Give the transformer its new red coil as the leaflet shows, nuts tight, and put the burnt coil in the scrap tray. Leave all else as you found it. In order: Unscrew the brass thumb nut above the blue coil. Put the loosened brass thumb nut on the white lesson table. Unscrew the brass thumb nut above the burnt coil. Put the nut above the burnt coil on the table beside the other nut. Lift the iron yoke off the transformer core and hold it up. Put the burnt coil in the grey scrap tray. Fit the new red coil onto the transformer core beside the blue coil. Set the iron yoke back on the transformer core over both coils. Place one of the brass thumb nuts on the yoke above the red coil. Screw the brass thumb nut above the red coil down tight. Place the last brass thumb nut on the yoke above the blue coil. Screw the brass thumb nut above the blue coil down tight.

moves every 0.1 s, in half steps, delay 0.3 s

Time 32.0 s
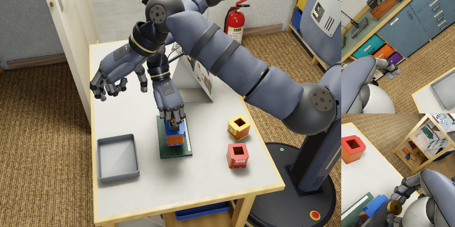C548 R497685410500600500542500409022t515527624i524565626m506565625r490540566l479539559e528625494 L469625379500600500599500517080t515501624i524406626m506406625r490460566l479461559e558606344

Rt501512497i499495498m500495498r500500497
R500500500500494500500r500500497l501500497
R500500500500464500500t501513497i499492498m499493498r500500497
R500500500500434500500r500500497l501501498
R500492498500442500500t501513496r500500497l501501498
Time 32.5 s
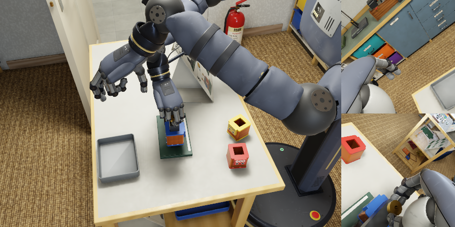C548 R497685410500600500542500409020t515529624i524564625m507564625r490540563l478539557e528625494 L469626379500600500599500517080t515501624i524406626m506406625r490460566l479461559e558606344

R500482498502466500500m500493497r500500497l500500498
R500478500502478500500l500500498
R502478502500482500500r500501497l500500498
R502484502500488500500
Rm500494498l500501498
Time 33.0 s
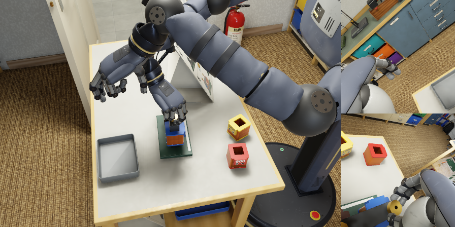C548 R497682409500600500575500434019t515529624i524563625m506562625r490540559l479540554e531623478 L469626379500600500599500517080t515501624i524406626m506406625r490460566l479461559e558606344

hold
Rr500501499
hold
R514500500500512500500
R532500500500524500500r499501499l500501500e479514584
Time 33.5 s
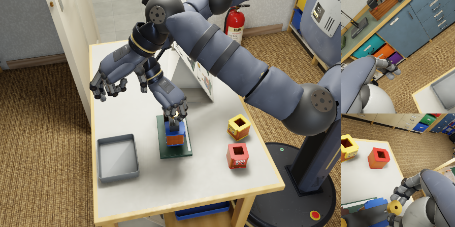C548 R497680409500600500580500440019t515529624i524563625m506563625r490541557l478541551e532620473 L469626379500600500599500517080t515501624i524406626m506406625r490460566l479461559e558606344

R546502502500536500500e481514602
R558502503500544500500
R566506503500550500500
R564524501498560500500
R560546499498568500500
